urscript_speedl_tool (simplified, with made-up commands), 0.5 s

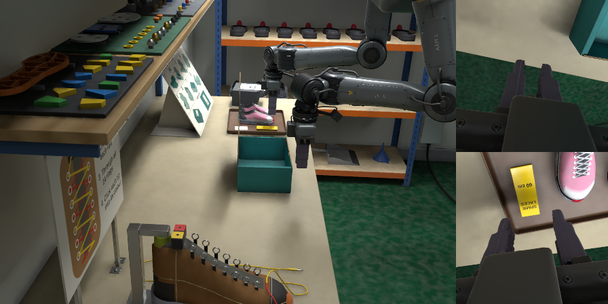R 178 648 1837, 0 100 0, 7 0 100, 50. L 210 598 1262, 0 100 0, 3 0 100, 19. Base. Camera 739, 1 41 91, 100 -1 0

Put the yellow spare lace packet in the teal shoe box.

right: speedl(in_tool([0.002, -0.006, 0.005, 0.00, 0.00, 0.00]), a=5)
right: rq_move(129)
left: speedl(in_tool([0.000, 0.000, 0.000, 0.00, 0.00, 0.00]), a=5)
left: rq_move(202)
set_base([0.000, 0.000, 0.000])
